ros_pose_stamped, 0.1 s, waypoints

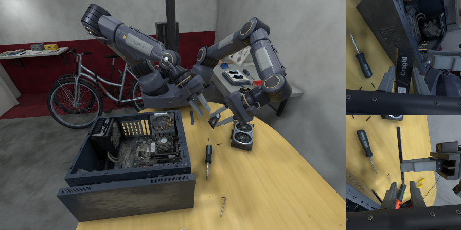R 534 -21 287, 52 42 -74, 38 67 64, 24. L 544 28 243, -37 -65 -66, -56 -41 72, 32. Base. Camera 1000 -241 633, -80 17 -58, 24 97 -5
right_pose: {position: {x: 0.5342, y: -0.0215, z: 0.2873}, orientation: {x: 0.279, y: 0.891, z: 0.299, w: 0.197}}
right_gripper: {position: 0.0243}
left_pose: {position: {x: 0.5442, y: 0.0283, z: 0.2434}, orientation: {x: 0.839, y: -0.355, z: -0.047, w: 0.409}}
left_gripper: {position: 0.0323}
base: {forward: 0.0000, left: 0.0000, turn_left: 0.000}

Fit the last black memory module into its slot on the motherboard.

right_pose: {position: {x: 0.5521, y: -0.0077, z: 0.2635}, orientation: {x: 0.276, y: 0.893, z: 0.296, w: 0.196}}
left_pose: {position: {x: 0.5422, y: 0.0267, z: 0.2464}, orientation: {x: 0.838, y: -0.354, z: -0.047, w: 0.413}}
left_gripper: {position: 0.0224}
base: {forward: 0.0009, left: -0.0001, turn_left: 0.000}
